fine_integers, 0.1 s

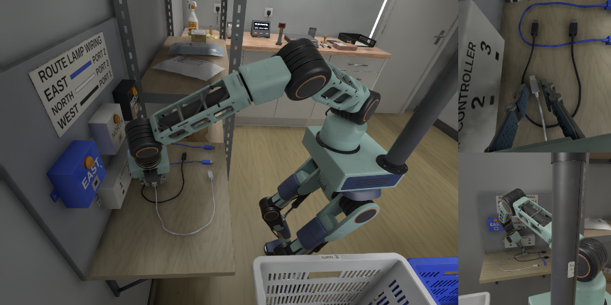R 665 39 889, 8 -45 -89, -99 -17 0, 30. Base. Camera 548 580 1426, -17 -76 -62, -98 16 7
66542,3943,88881,21356,-17967,5234,2959,0,0,0

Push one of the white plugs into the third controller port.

66543,3952,88918,21359,-17966,5237,0,-26,-20,0
